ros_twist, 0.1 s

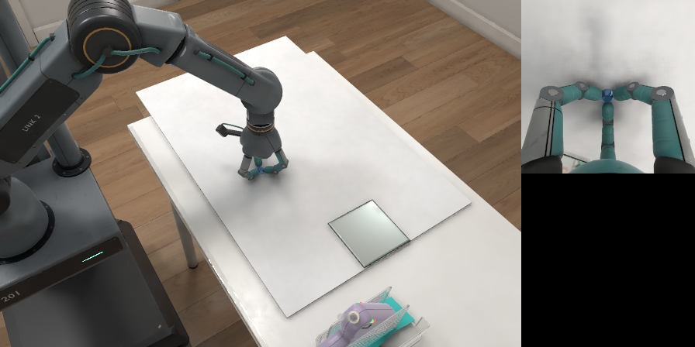R 188 542 5, 0 0 -100, -24 97 0, 19, tips 0 -19 133, 15 8 133, -15 8 133. Camera 766 186 840, -53 33 -78, 53 85 0

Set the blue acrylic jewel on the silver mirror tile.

twist: {linear: {x: 0.006, y: 0.001, z: 0.062}, angular: {x: 0.00, y: 0.00, z: 0.00}}
gripper: {position: 0.003}
thumb: {thumb_x: 0.000, thumb_y: 0.000, thumb_z: 0.000}
index: {index_x: 0.000, index_y: 0.000, index_z: 0.000}
middle: {middle_x: 0.000, middle_y: 0.000, middle_z: 0.000}
